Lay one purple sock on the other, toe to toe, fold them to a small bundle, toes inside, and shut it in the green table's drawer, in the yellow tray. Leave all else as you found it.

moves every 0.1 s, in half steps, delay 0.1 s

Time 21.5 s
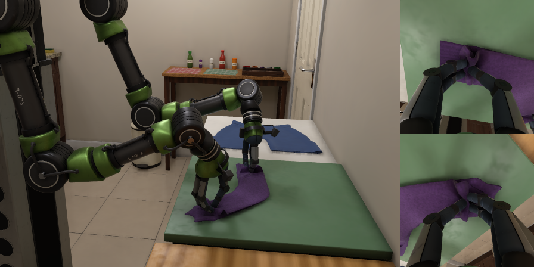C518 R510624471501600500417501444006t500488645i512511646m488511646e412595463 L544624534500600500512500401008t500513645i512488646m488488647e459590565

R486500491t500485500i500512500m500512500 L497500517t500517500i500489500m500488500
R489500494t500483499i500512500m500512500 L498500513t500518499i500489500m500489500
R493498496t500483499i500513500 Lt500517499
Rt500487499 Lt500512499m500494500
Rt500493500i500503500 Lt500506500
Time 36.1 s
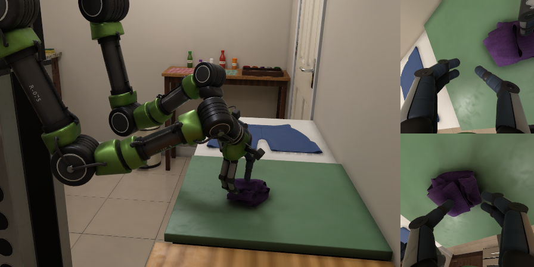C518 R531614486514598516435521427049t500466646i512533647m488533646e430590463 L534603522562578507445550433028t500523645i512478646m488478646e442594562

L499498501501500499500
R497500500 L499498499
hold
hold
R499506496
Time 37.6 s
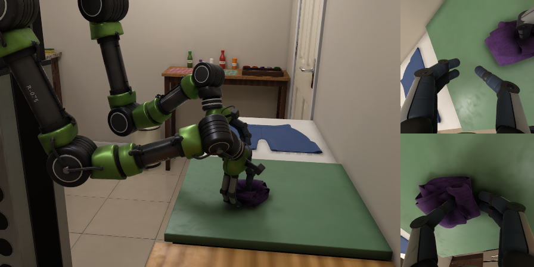C518 R532624485515598516436522427041t500470646i512528646m488528646e428591463 L534603522563577507445551434028t500523645i512478646m488478646e442594562

R503504506t500505500m500496500
R503504506t500505500i500496500m500496500
R503504506t500505500i500496500m500496500
R503506506t500505500i500496500m500496500
R503506506t500505500i500496500m500496500
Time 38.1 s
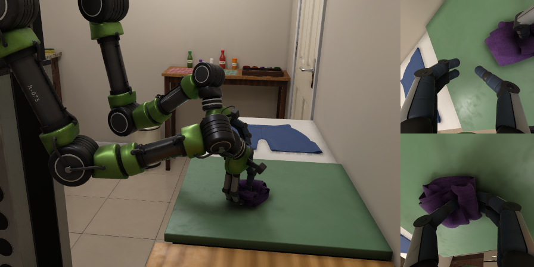C518 R533624486515598516436522427029t500476645i512522646m488522646e429590463 L534603522563577507445551434028t500523645i512478646m488478646e442594562

R503506506t500504500i500496500m500496500
R503504506t500504500i500496500m500496500
R503506506t500504500i500496500m500496500
R504506507i500495500m500495500
R504506507t500503501i500495500
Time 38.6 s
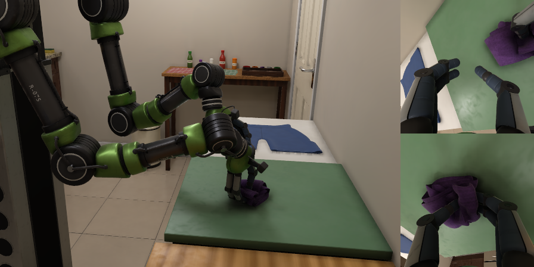C518 R534623487515598516436522427018t500482645i512517646m488517646e430590464 L534603522563577507445551434028t500523645i512478646m488478646e442594562

R504504507t500503501i500495500m500495500
R503506506t500503501i500495500m500495500
R503506506t500503501i500495500m500495500
R503506506t500504501i500494500m500494500
Rt500499500i500493499m500494499
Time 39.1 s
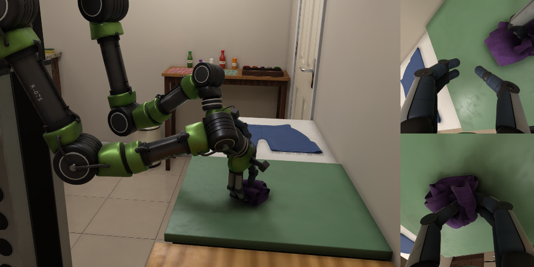C518 R535623489515598516436522427009t500487645i512513648m488513647e431589464 L534603522563577507445551434028t500523645i512478646m488478646e442594562

R500506503t500498500i500493499m500493499
Ri500492499m500493499
Ri500493499m500493499
Rt500499501i500492499m500493499
Ri500492499m500493499
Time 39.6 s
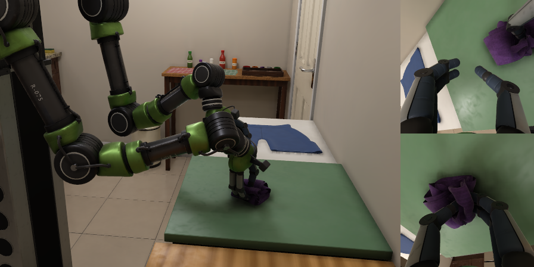C518 R535623489515598516436522427007t500484645i512508648m488507648e431589464 L534603522563577507445551434028t500523645i512478646m488478646e442594562

Ri500496498m500497499
Rt500514495i500487494m500488494
R499500501t500526487i500478488m500479488 L497500503501502499500
R501478501t500533481i500472484m500473484 L493504510509510495500
R503452500i500474484 L488508517517520489500
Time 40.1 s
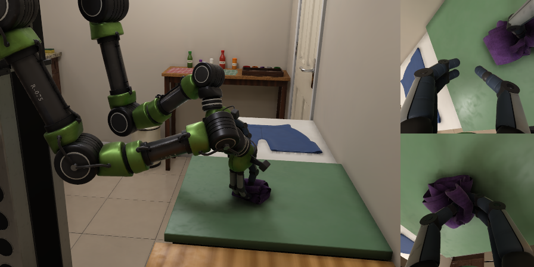C518 R535622489514598516435521427000t500487644i512503647m488504646e431589464 L534603523564577507444552435028t500523645i512478646m488478646e441594562

R506432500t500529483 L485512522522528485500
R508424500 L484512524523530484500
R517424498 L482512525523530484500
R531424495 L482512525523530484500
R550430489 L482512525525530482500
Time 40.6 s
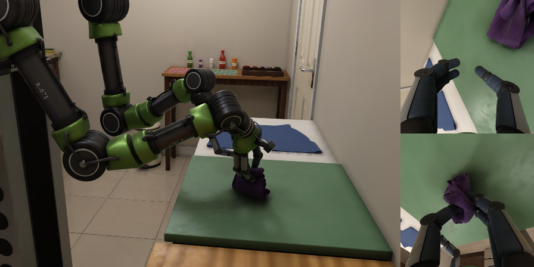C518 R539607488514598516435521427000t500487644i512503647m488503646e438586464 L531605528573568504440568458028t500523645i512478646m488478646e432595566

R568432485 L485512525525530482500
R580438482 L485512525525530482500
R578446484 L484512526523530484500
R553464489 L482514525523530484500
L482514525523530484500
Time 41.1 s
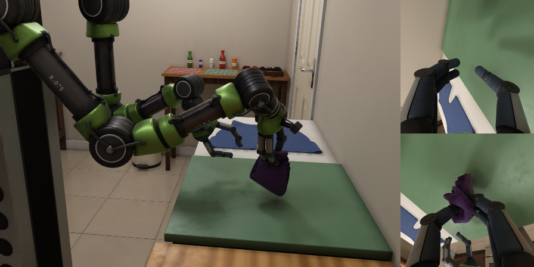C518 R554595485514598516435521427000t500487644i512503647m488503646e454576463 L529608533582558497443581485028t500523645i512478646m488478646e421596572

L482512525525530482500
L484510524523528484500
hold
hold
L499500501501502499500
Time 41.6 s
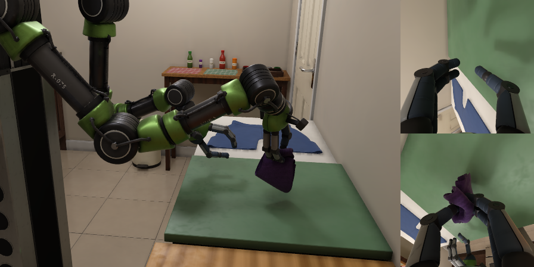C518 R555595485514598516435521427000t500487644i512503647m488503646e455576463 L526610537586550490450586505028t500523645i512478646m488478646e413595575

hold
hold
hold
hold
hold
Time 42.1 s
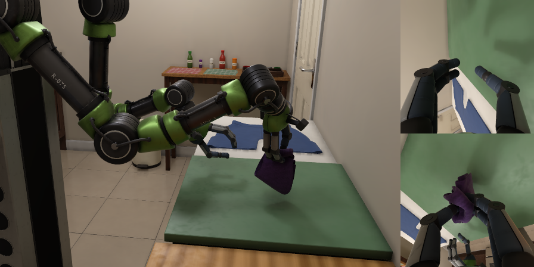C518 R555595485514598516435521427000t500487644i512503647m488503646e455576463 L526610537586550490450586505028t500523645i512478646m488478646e413595576

B499500500
B492499500
B480497500
B466495500
R487490501 B454493500
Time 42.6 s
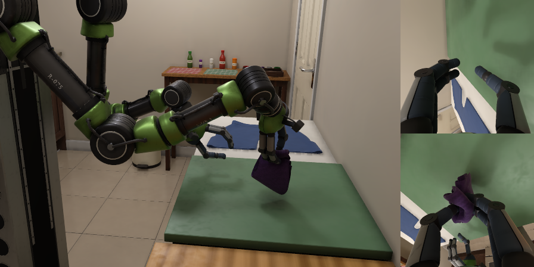C518 R548596486513598516435521427000t500487644i512503647m488503646e447576464 L520611538586551490449586505028t500523645i512478646m488478646e404595577

L489494500 B445492500
B441491500
B439491500
B441491500
B446492500
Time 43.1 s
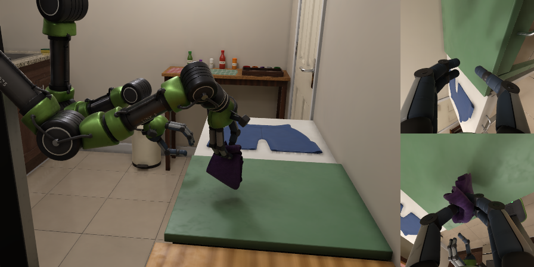C518 R515594490514598516435521427000t500487644i512503647m488503646e415576468 L486610541586550490450587505028t500523645i512478646m488478646e373595580

B454493501
B464495501
B477497500
B490499499
hold
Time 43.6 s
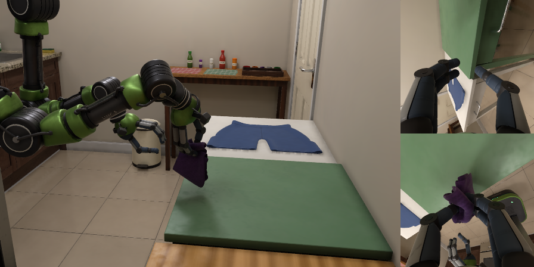C518 R497594492515598516436521427000t500487644i512503647m488503646e398576470 L468610544586550490450587505028t500523645i512478646m488478646e356595582

hold
hold
hold
hold
hold
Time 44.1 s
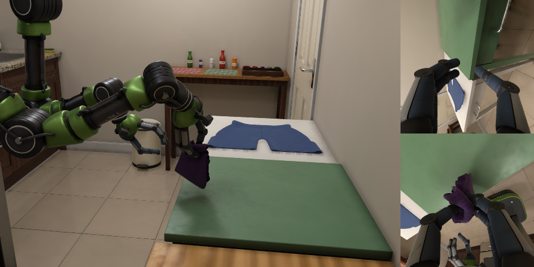C518 R498595492514598516435521427000t500487644i512503647m488503646e399576470 L470610543586550490450586505028t500523645i512478646m488478646e356595582

hold
hold
hold
hold
hold
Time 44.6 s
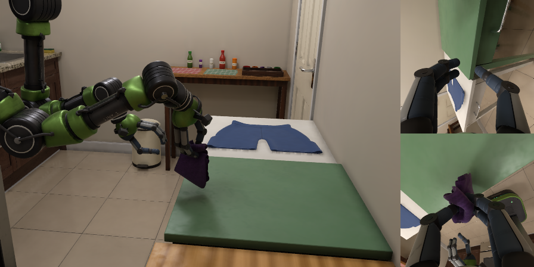C518 R498595492514598516435521427000t500487644i512503647m488503646e399576470 L470610543586550490450586505028t500523645i512478646m488478646e356595582

hold
hold
L496528473
L493560446
L491582426
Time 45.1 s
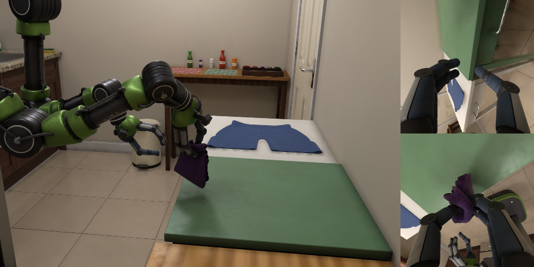C518 R498595492514598516435521427000t500487644i512503647m488503646e399576470 L469614540586550490450586505028t500523645i512478646m488478646e357595583

L489588422
L494586421
L498584419
L506576420
L513568424
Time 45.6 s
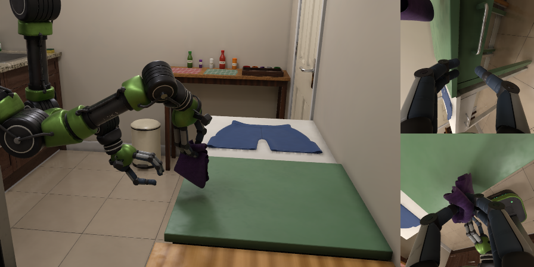C518 R498595492514598516435521427000t500487644i512503647m488503646e399576470 L469633523586550491450587505028t500523645i512478646m488478646e363595581

L523558426
L529550431
L522532451
L511516476
hold
